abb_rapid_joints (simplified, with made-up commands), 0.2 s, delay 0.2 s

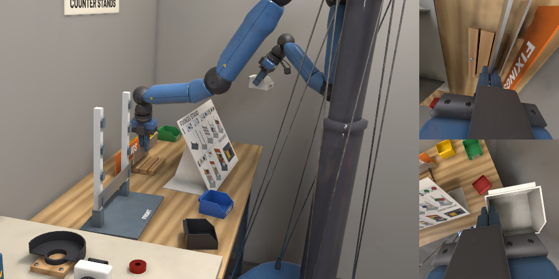R joints 8 -12 138 13 -99 -20, 423 -216 336, 47 15 -87, 29 -96 -1, 7. L joints 18 23 55 10 -76 100, 554 328 93, 8 -16 -98, 86 50 -1, 8. Torso joints 831. Base. Camera -751 1467 695, 62 -73 -30, -74 -66 8
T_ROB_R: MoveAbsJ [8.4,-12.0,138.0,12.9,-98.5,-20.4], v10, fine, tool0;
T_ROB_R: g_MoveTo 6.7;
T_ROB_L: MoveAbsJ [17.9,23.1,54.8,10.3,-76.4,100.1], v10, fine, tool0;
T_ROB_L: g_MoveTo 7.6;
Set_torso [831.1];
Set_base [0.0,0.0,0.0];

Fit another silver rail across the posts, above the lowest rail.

T_ROB_R: MoveAbsJ [8.3,-12.2,138.2,12.8,-98.5,-20.3], v10, fine, tool0;
T_ROB_R: g_MoveTo 0.0;
T_ROB_L: MoveAbsJ [20.7,20.8,58.9,11.0,-78.6,99.1], v150, fine, tool0;
T_ROB_L: g_MoveTo 0.0;
